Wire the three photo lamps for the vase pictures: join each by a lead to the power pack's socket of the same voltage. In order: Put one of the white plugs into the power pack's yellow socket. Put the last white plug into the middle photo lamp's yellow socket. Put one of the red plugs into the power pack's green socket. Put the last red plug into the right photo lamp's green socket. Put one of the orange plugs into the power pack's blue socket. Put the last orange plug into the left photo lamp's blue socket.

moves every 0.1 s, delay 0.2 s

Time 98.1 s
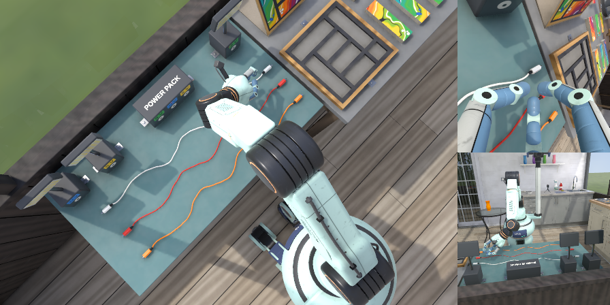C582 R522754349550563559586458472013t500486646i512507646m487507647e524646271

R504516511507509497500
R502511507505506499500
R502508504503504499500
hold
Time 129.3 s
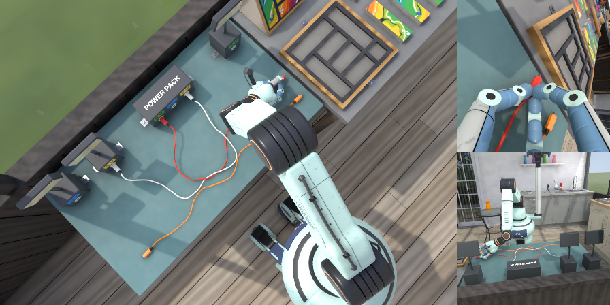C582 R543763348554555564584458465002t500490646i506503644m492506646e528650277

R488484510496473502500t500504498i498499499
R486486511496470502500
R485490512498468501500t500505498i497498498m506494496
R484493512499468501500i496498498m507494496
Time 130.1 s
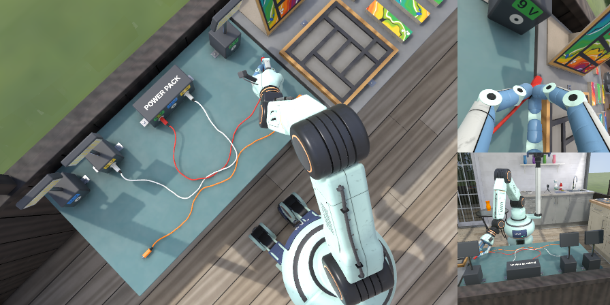C582 R529753358487560579581460543001t500490646i506503644m492506646e546636276

R484507514506472504500
R485508513506476505500
R487510511505481505500
R489512510504485504500
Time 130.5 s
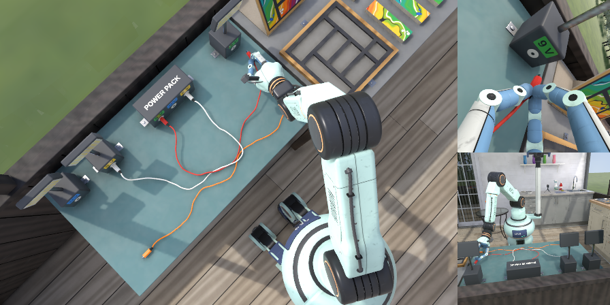C582 R522756364454552572559457568001t500490646i506503644m492506646e553644285

R491512508503490503500
R494510506502495502500t500505498i497499499m506494496
R497506503t500504498i498499499m505495497
hold
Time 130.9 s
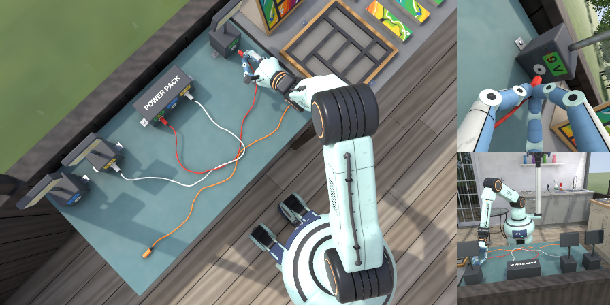C582 R518760367441547566549456575001t500490646i506503644m492506646e555652291

hold
R498501502
R497501503
R496501503
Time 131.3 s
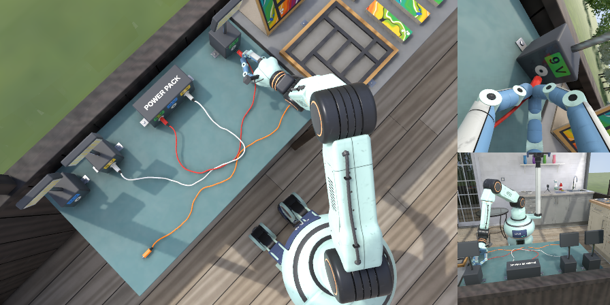C582 R517761368441546566549456575001t500490646i506503644m492506646e555653291

R496500503
R496500504
R495500505
R493500507501499501500
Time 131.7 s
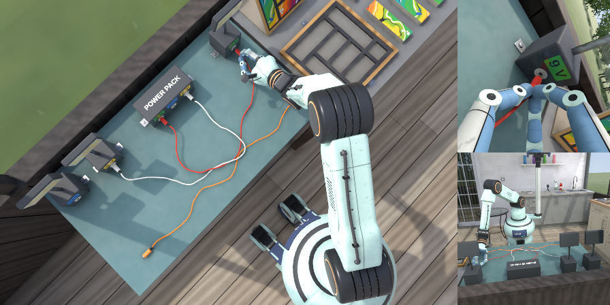C582 R515761369441546566549456575001t500490646i506503644m492506646e554654291

R491500509503499502500
R489501510505500504500t500505498i497499499m507495496
R489502510506500506500
hold
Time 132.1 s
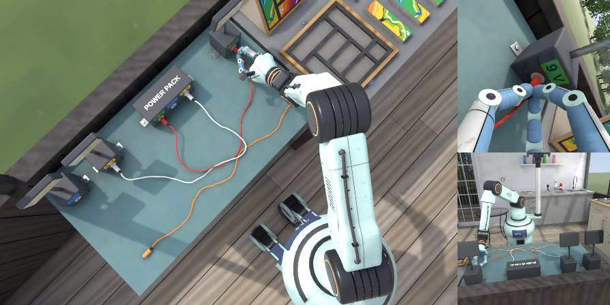C582 R514761372440543567550455574001t500490646i505503644m492506646e554657293

R492501508
R496500504
R501500499
R501500499
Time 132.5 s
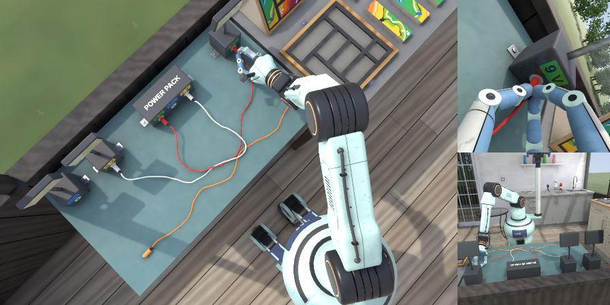C582 R514761371438539568551454572001t500490646i505503644m491506646e554658294

hold
hold
R500499500t500504498i498499499m506495496
R500497499500501500500t500501499i502501500m502497498
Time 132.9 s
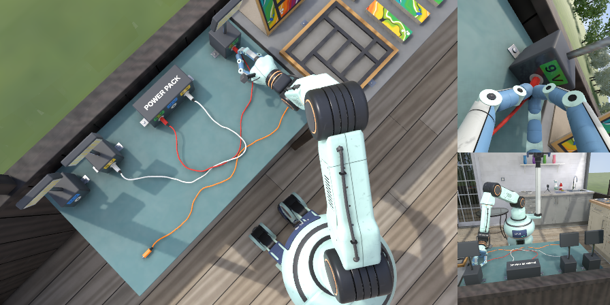C582 R514761371438538569552454572001t500490646i505503644m492506647e554658294

R503493497499502499500t500497500i506503502m498500500
R505488493497504497500t500496500i507504502m497501500
R508486489494508495500m496502501
R511487485491512493500
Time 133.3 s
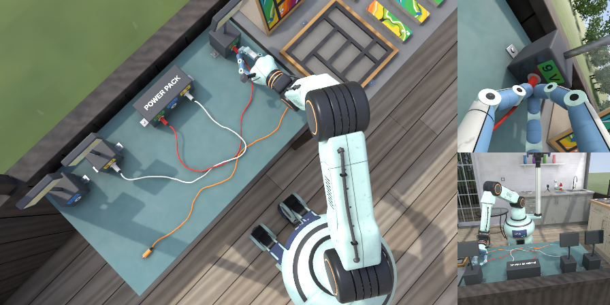C582 R515758370441541570553454571007t500488646i509505646m490506646e554654291

R514487480488517491500
R517488477486521491500
R518491475486524493500
R519494474487525494500
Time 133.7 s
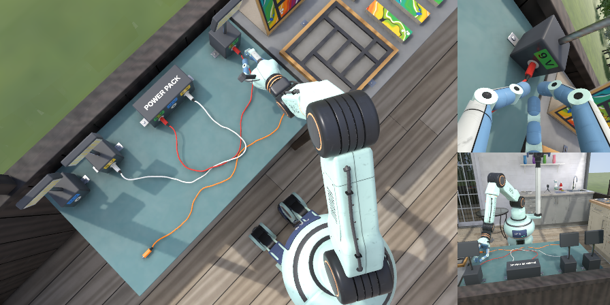C582 R522753362464558573565459564012t500486646i512507646m488507647e550638280

R520496472489527496500
R520498470492529498500
R521500470496530499500
R523502471500531499500
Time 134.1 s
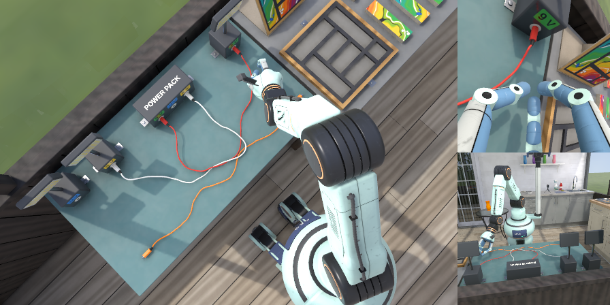C582 R531751350495570571584465541012t500486646i512507646m488507647e546630269

R524505472504531498500
R523508473506530497500
R523510475508528495500
R523513477509527494500
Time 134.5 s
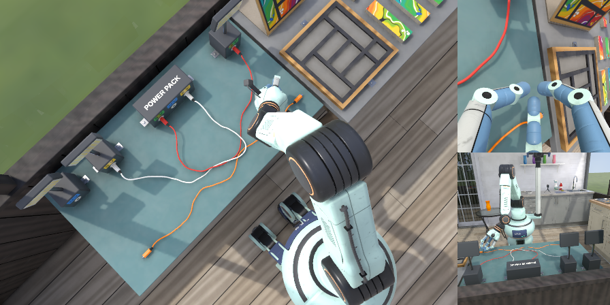C582 R541753337527567569593463499012t500486646i512507646m488507647e538630266

R521516481509524494500
R518518487507519494500
R513518494504513495500
R509516498502507497500
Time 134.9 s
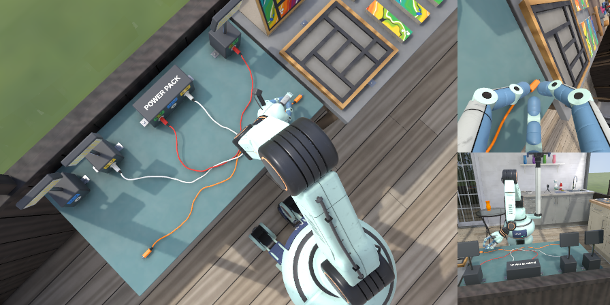C582 R550759329555556562583459464012t500486646i512507646m488507647e529641270

R504509500501503499500
hold
R500500500
hold
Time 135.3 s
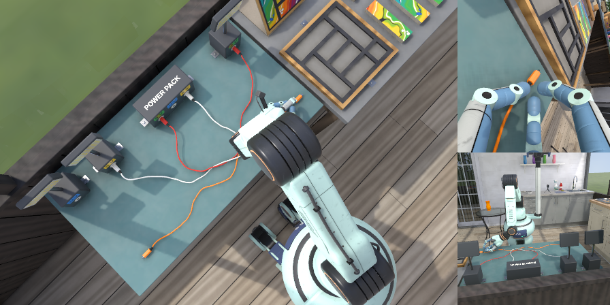C582 R553763328560554559580457457012t500486646i512507646m488507647e527646273

R501501501
R505502504
R509504508499499501500
R510507510499498501500
R509509509
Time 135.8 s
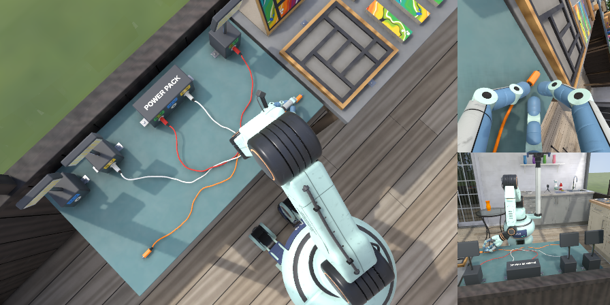C582 R554764329560554559580458457012t500486646i512507646m488507647e528646275

R506510507501499500500
R503509504
R502505501501499500500
R501502500
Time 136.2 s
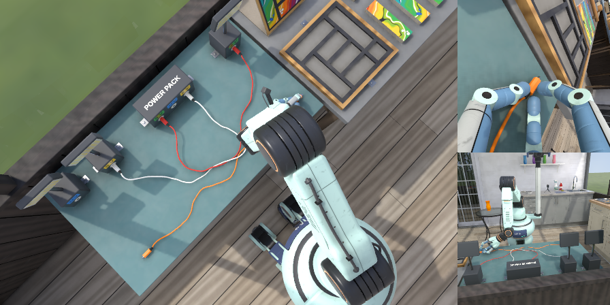C582 R558768333559554560581458459012t500486646i512507646m488507647e529650278

Rm499499500
Rt500498501
Rt500503501i496498500m503497500
R501502501
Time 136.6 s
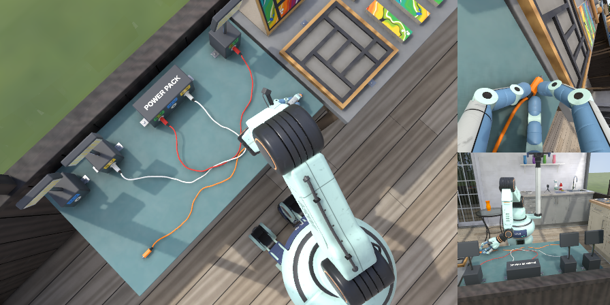C582 R558769333558554561581458459011t500487646i512507646m489508647e529650278

Rt500499501i499500500m500499500
R501502501t500500499i496498497m503496497
Rt500503498i493496496m507494495
Ri494496496
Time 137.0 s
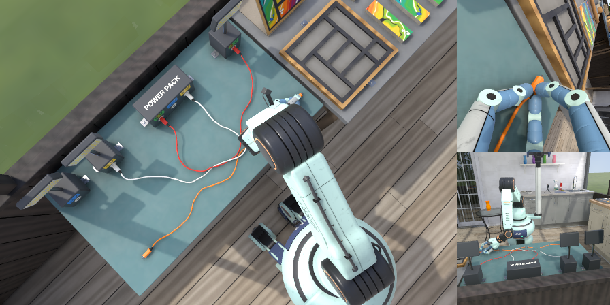C582 R558769333558554561581458459006t500490646i510506646m491507647e529651278

Rt500504498i495497497
Rt500502499i497498498m505495497
hold
hold
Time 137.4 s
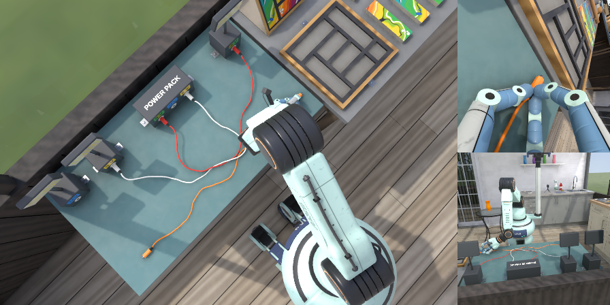C582 R558769333558554561581458459003t500490645i507504645m492507646e529651279

R500497500
R498493500499499500500t500504498i495497497m506494496
R493486499498496501500t500503499i497498499m505495497
R486482496497493503500t500502499i499499500m504496498
